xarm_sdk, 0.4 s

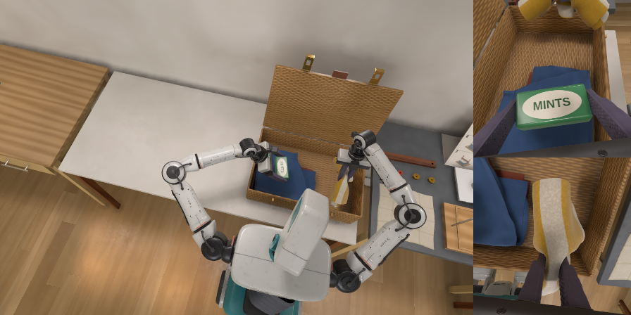R 458 -234 244, -20 -6 -98, -2 -100 6, 20. L 462 32 214, 14 -64 -75, -98 -22 0, 109. Base. Camera -113 155 1412, 43 7 -90, 21 -98 3
right.set_servo_cartesian([458.4, -234.2, 243.8, 176.3, 11.3, -2.2])
right.set_gripper_position(132)
left.set_servo_cartesian([461.8, 32.2, 213.9, 179.9, -41.1, -77.1])
left.set_gripper_position(727)
base.move(0.0, 0.0, 0.0)

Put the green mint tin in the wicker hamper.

right.set_servo_cartesian([500.2, -260.4, 216.7, 173.8, 10.2, -2.3])
right.set_gripper_position(121)
left.set_servo_cartesian([489.6, -2.8, 199.9, 180.4, -41.0, -85.6])
left.set_gripper_position(695)
